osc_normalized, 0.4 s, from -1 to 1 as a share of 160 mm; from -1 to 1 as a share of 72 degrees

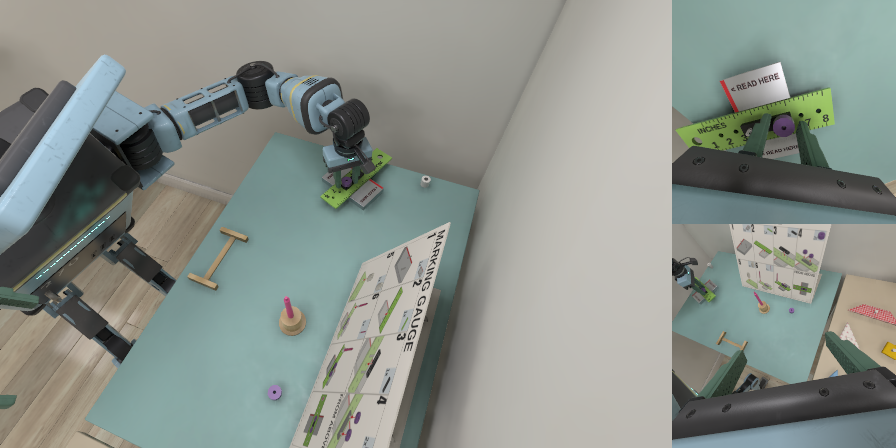R 433 -144 381, 46 45 -77, 69 -72 0, 110. L 487 526 48, 0 0 -100, -61 -79 0, 37. Base. Camera 831 -50 862, -30 46 -84, 84 55 0

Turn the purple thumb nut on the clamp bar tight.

[0.000, 0.000, 0.000, 0.000, 0.000, 0.000, -1.00, -0.003, 0.002, -0.002, 0.003, -0.006, 0.051, 1.00, 0.000, 0.000, 0.000]
